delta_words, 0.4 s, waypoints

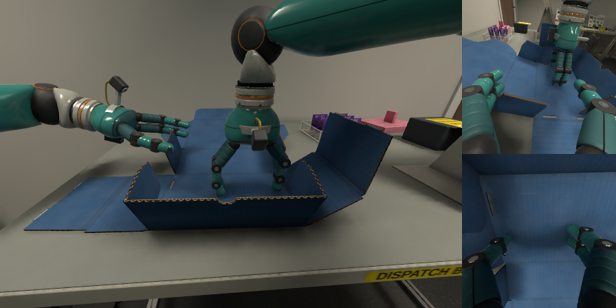R 34 196 285, -1 100 0, -100 -1 -6, 90, tips 0 -54 145, 12 53 147, -12 52 147. L -114 121 345, 96 27 1, 3 -6 -100, 115, tips 0 67 146, 12 -65 147, -12 -66 146. Base. Head 0 25. Camera 1064, 0 42 91, 100 0 0

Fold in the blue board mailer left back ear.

R right 2 down 17 tipnear 1 tipright 2 close 14t500506501i500495501m500504500 L down 2 near 12 tipaway 0 close 1t500499500i500500500m500501501 B501500500 E500500
